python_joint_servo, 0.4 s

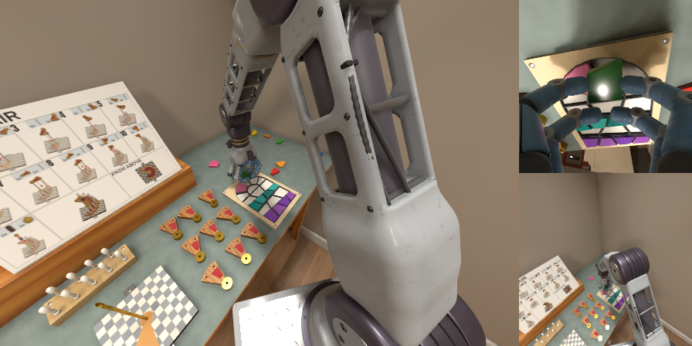R joints -15 33 108 -3 47 76, 779 122 841, -14 -8 -99, 53 -85 -1, 31, tips 18 -24 132, 18 23 131, -18 13 128, -18 -12 128. Torso joints 346. Base. Head -12 44. Camera 314 173 1322, 70 -15 -70, -21 -98 0
arm.servo_j([-0.270, 0.580, 1.893, -0.054, 0.825, 1.326])
arm.gripper.move(0.031)
arm.move_thumb(0.018, -0.024, 0.132)
arm.move_index(0.018, 0.023, 0.131)
arm.move_middle(-0.018, 0.013, 0.128)
arm.move_ring(-0.018, -0.012, 0.128)
torso.move(0.346)
base.move(0.000, 0.000, 0.000)
head.move(-0.209, 0.769)

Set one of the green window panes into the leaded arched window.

arm.servo_j([-0.204, 0.482, 2.087, -0.209, 0.655, 0.651])
arm.gripper.move(0.016)
arm.move_thumb(0.018, -0.017, 0.129)
arm.move_index(0.018, 0.012, 0.127)
arm.move_ring(-0.018, -0.012, 0.127)
head.move(-0.207, 0.769)
